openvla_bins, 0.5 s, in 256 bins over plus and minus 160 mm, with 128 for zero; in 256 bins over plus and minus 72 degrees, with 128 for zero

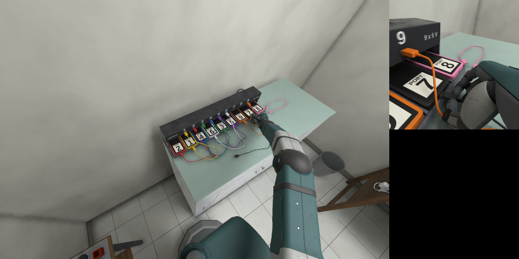R 403 -68 990, -31 7 95, 80 -52 30, 0, tips 18 37 105, 19 61 107, 7 43 72. Base. Head 60 55. Camera 784, 0 -57 -82

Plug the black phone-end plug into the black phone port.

125 124 131 128 128 128 0 128 129 128 128 128 128 128 128 124 128 128 128 128 128
